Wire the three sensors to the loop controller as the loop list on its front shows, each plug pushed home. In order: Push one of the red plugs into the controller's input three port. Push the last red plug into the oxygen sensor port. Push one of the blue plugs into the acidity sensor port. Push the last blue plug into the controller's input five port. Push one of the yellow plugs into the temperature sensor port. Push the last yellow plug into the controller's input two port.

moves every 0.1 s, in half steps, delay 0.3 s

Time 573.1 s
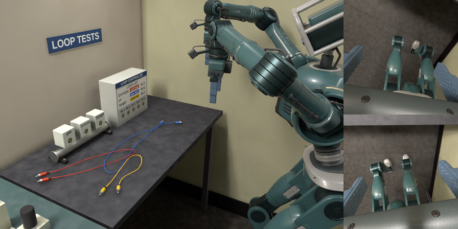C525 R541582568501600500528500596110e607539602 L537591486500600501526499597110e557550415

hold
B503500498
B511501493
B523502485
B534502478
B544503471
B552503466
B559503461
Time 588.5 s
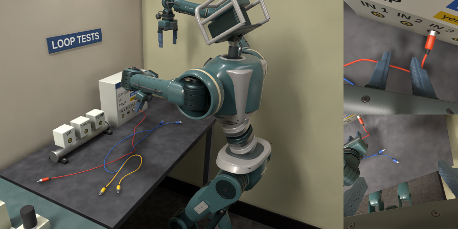C525 R495582651501600500561500579110e567545639 L453664611463592515537499593030e455592533

L460506396499482502500
L453506401498480499500
L449506403498480499500
L451506404499482502500
L449504403499482502500
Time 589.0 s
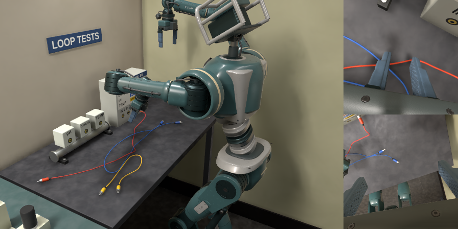C525 R495582651501600500561500579110e567545639 L446665585461592509522499598030e445590511

L448504404500482500500
L448506404500482500500
L449506406499482502500
L449504406499482502500
L449504406499482502500
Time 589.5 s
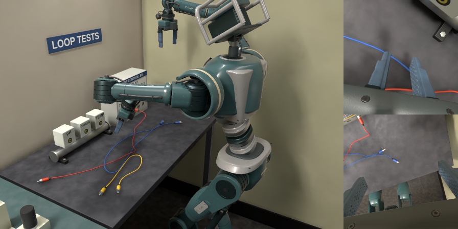C525 R495582651501600500561500579110e567545639 L432666559460592502504499600030e443590487

L449504406500482500500e520498422
L449504403500482500500e524496423
L449504403499482502500e526500430
L448504404499482502500e527504439
L447504409499482502500
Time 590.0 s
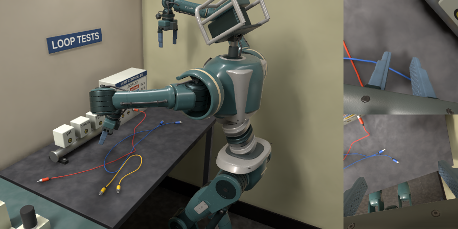C525 R495582651501600500561500579110e567545639 L418668533460591495488499599030e447590465

L440504411500482500500
L433504415500482500500
L425504424499482502500
L421504432499482502500
L419504438499482502500
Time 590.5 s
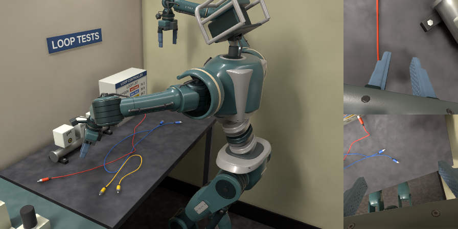C525 R495582651501600500561500579110e567544640 L403669508461591488471500596030e454591451

L424502444499484502500
L440502459500488500500e489496519
L458502472500492500500
L479500487
hold
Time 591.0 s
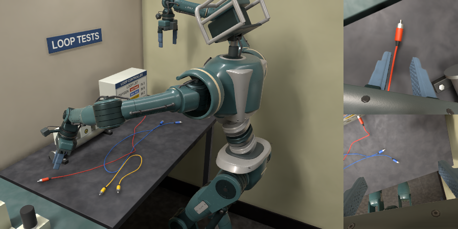C525 R495582651501600500561500579110e567544640 L382670491462591481456500590030e452592453

hold
L500500500
hold
L497510497500500500491
L490528494500498500500
L488542492
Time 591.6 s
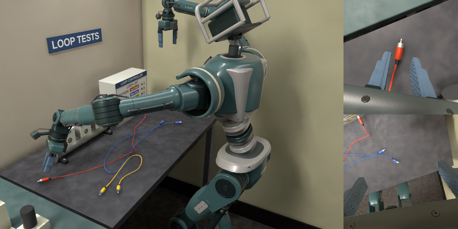C525 R495582651501600500561500579110e567544640 L379670488463591481454500589030e452592454

L491544495
L497536497
L500528500
L500518500
L501508498
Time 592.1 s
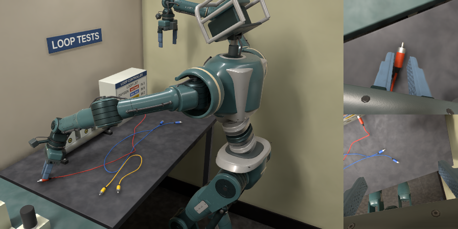C525 R495582651501600500561500579110e567544640 L376680486463591480453500588021e450595458

hold
hold
L499500502500500500479
hold
L500500500
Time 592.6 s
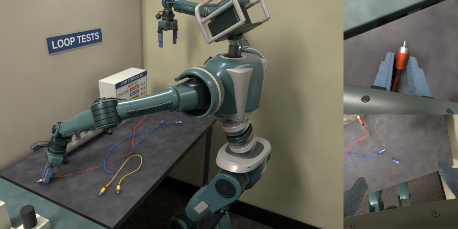C525 R495582651501600500561500579110e567544640 L377682486463591480453500588021e450596459

hold
hold
hold
L509478514500506500500
L520456528500516500500
L533444544500526500500
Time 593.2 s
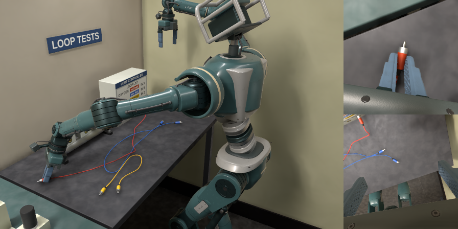C525 R495582651501600500561500579110e567544640 L377682486463591480453500588012e450596459

L542444558500532500500
L549448566501534498500
L550456567501534498500
L553466570500536497500
Re498500499 L555476571498536499500e499488502
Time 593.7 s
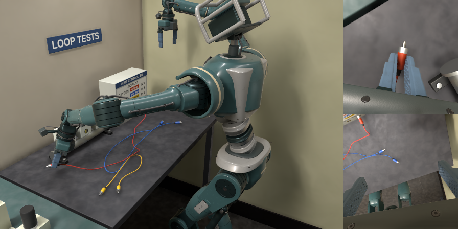C525 R495582651501600500561500579110e567544640 L386668499459591490476500597012e453592452

L558486574500534500500e494488513
L558494577501534498500
L559498578500536497500
L559498578500536497500
L561498577500534497500
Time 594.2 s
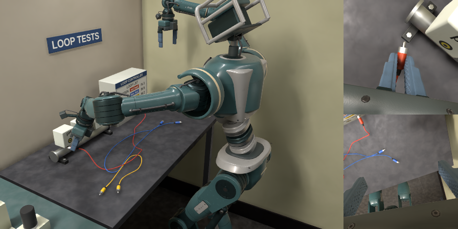C525 R495582651501600500561500579110e567545639 L401663519459591503508500600012e453589453

L558496577500534500500
L544498578500532500500
L525502575501530498500e480490554
L497506556501518498500e483492547
L475506534
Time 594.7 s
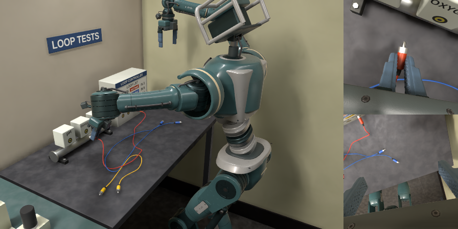C525 R495582651501600500561500579110e567544639 L416662540463592516540501592012e448588462

L478506516500502500500
hold
hold
hold
hold
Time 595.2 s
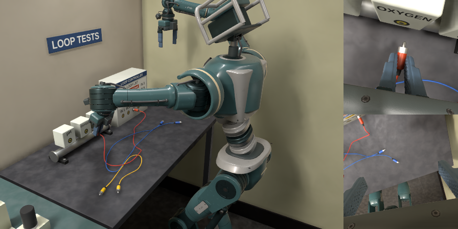C525 R495582651501600500561500579110e567544639 L414663549465592519548500588012e446588470

L487498497
L474494496
L473496498
L482498503
L489500504
L492500503
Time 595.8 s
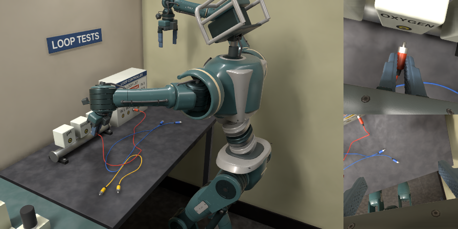C525 R495582651501600500561500579110e567544639 L410662548465592519548500588012e446588470

hold
hold
hold
hold
hold
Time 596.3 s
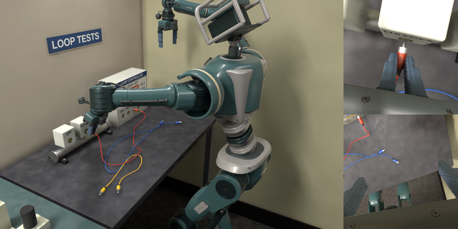C525 R495582651501600500561500579110e567544639 L408662549465592519548500588012e445588471

L501500498
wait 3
L499500502
L497500503
L496500505
L493500505
L490500505
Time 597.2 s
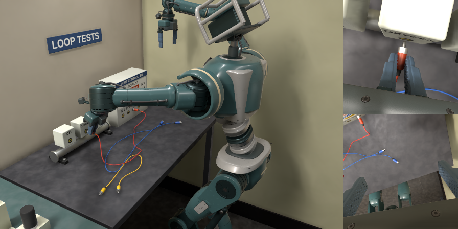C525 R495582651501600500561500579110e567544639 L408662549465592519548500588012e445588471

L488498505
L483498507502500501500
L478496510503500505500
L475496513
L471496515505500507500
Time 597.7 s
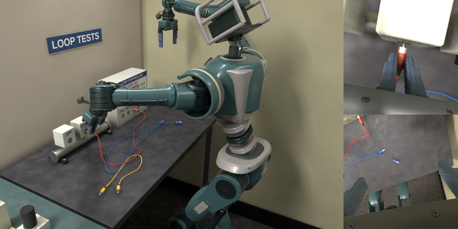C525 R495581651501600500561500579110e567544639 L406662550466592518548500588012e445588472

L467494516506500511500
L466494518
L467492516
hold
hold
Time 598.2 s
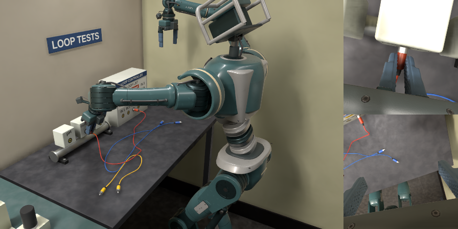C525 R495581650501600500561500579110e567544639 L405663551465592519548500588012e445588473

L478494510505500507500
L488496505503500505500
L496498502503500503500
L503500500502500501500
L504500498500500500500
hold
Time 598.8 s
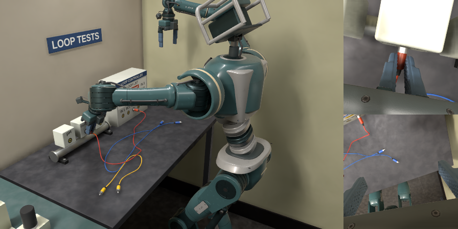C525 R495582651501600500561500579110e567545639 L405663551465592518548500588012e445588473

hold
L504500498498502499518
hold
L504498498500500500500
hold
L500498500
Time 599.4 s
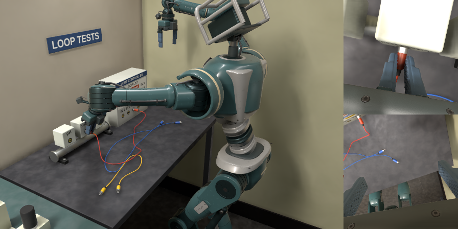C525 R495582651501600500561500579110e567544639 L405663550465592519548500588019e445588472

L511482499500494500500
L523466498500486500500
L532468506500476500500
L535484515500468500500
L535496517500464500500e493488536
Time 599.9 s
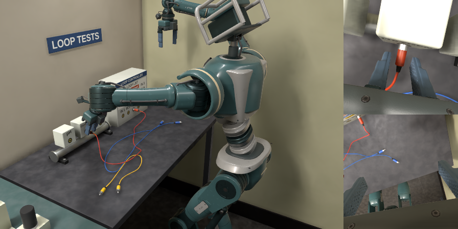C525 R495582651501600500561500579110e567544639 L407660550464592518545500589030e445587471

L534500519500462500500
L533502520500462500500
L533504520500462500500
L531504519500462500500
L533506520500462500500
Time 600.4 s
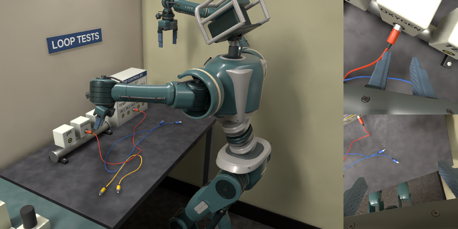C525 R495582651501600500561500579110e567544639 L417657554461592506515500599030e443584481

L531506522500462500500
L531506522500462500500
L533506520500462500500
L533506520500464500500
L533504520502464501500
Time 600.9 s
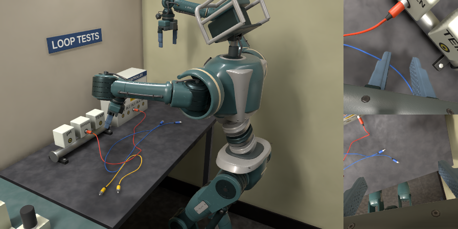C525 R495582651501600500561500579110e567544639 L425658560461592492480500598030e443585495

L533504520500462500500
L534506522500462500500
L534506522500462500500
L534504522500462500500
L534504522500464500500e511504539
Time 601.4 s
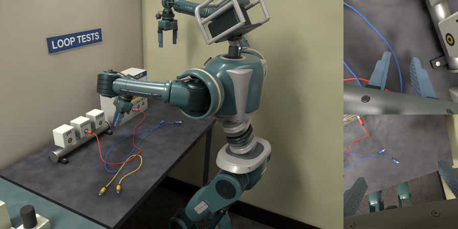C525 R495582651501600500561500579110e567544639 L434659565466591478447500585030e444588508

L534506522500464500500e513502540
L534506522500462500500e513512537
L534506522500462500500e512516535
L534506522500464500500e512512535
L536504523500464500500
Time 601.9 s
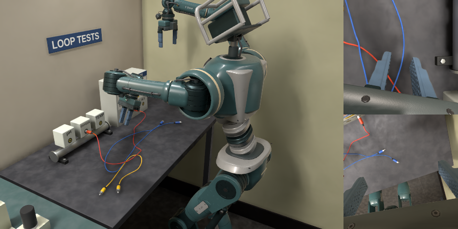C525 R495582651501600500561500579110e567544639 L444661571475591468421500561030e448590519

L536504523500462500500
L536504523500462500500
L536506523500464500500
L534506525500464500500
L534506525500462500500
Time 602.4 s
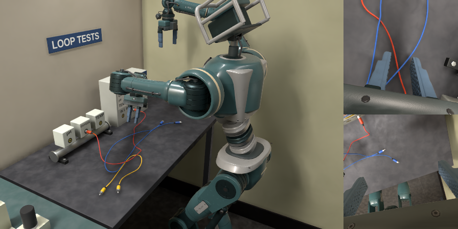C525 R495582651501600500561500579110e567544639 L453662577488591461404500529030e452594528

L536506523500462500500
L536504523500464500500
L536504526500464500500
L536506526500462500500
L534506525500462500500
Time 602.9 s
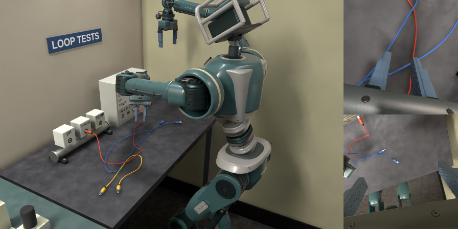C525 R495582651501600500561500579110e567544639 L463663584503591459400500494030e456598534

L536506526500462500500
L536506526500464500500
L536504526500464500500
L535504527500462500500
L535506527501462498500
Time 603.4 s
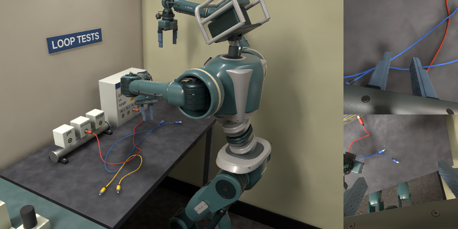C525 R495582651501600500561500579110e567544639 L472665591517591462408500460030e460601539

L535506527500462500500
L533504526500462500500
L535504527500464500500
L535506527500464500500
L535506527501462498500
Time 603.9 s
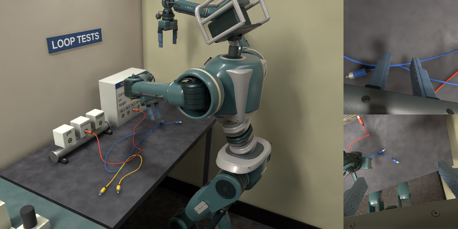C525 R495582651501600500561500579110e567544639 L482666598529591470428500430030e462604541

L535504527501462498500
L532504528500462500500
L533506529500462500500
L533506529500464500500
L532504528500466500500
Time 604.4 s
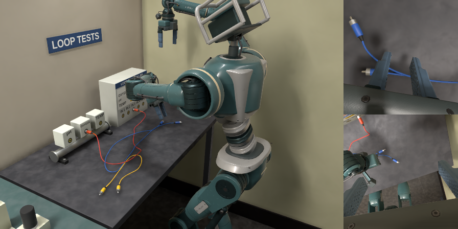C525 R495582651501600500561500579110e567544639 L491668606538591482457500410030e463606542

L524502521500472500500
L515502513501480498500
L511502509501488498500
L508502507500490500500
L508502507500492500500
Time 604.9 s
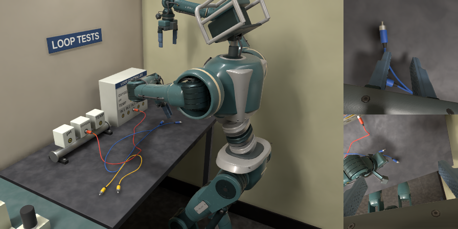C525 R495582651501600500561500579110e567544639 L499669612542591494486500401030e464607543

L508502507500492500500
L509500508500490500500
L508500507500490500500
L508502507500492500500
L508502507500492500500
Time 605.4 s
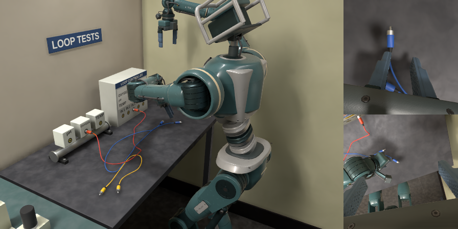C525 R495582651501600500561500579110e567544639 L501669614542591498495500400030e464608543

L508502507500490500500
L508500507500490500500
L506500508500490500500
L506502508500492500500
L508502507500492500500
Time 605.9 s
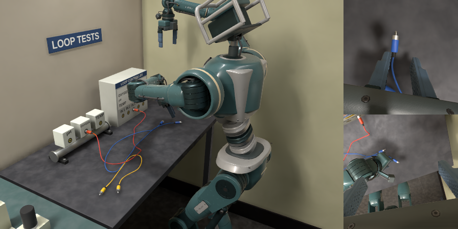C525 R495582651501600500561500579110e567544639 L503670616542591502504500400030e465608543

L508502507500492500500
L505500504500494500500
hold
hold
L509518502500500500491
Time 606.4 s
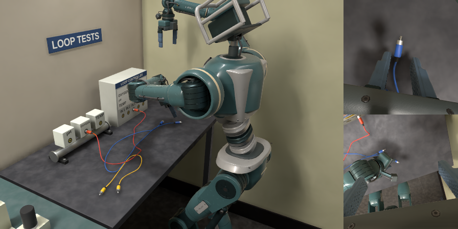C525 R495582651501600500561500579110e567544639 L505670618542591505512500401030e465608544

L517538504
L519546503
L510540504
L504534501
L500526500
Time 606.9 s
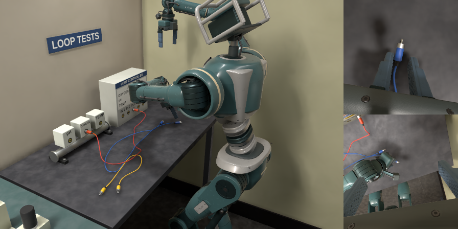C525 R495582651501600500561500579110e567544639 L508675619542591505513500401021e467611545

L500514500
hold
hold
L500498500500500500479
hold
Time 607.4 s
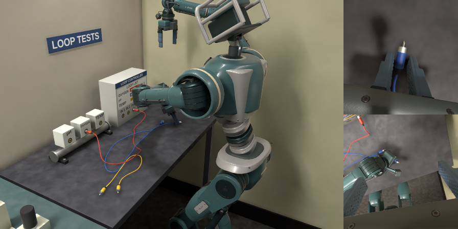C525 R495582651501600500561500579110e567544639 L508682619542591505513500401021e469614545

L500500500
hold
hold
hold
L491490489500510500500
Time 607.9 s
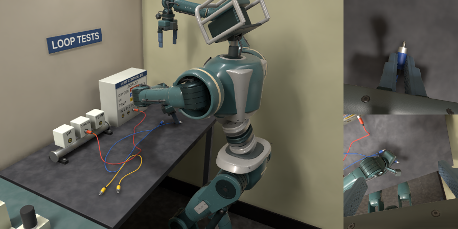C525 R495582651501600500561500579110e567544639 L508682619542591505513500401012e469614545

L481480479500520500500
L474478472500530500500
L469486465500536500500
L465490461500538500500
L466492460500538500500
L466494460500540500500
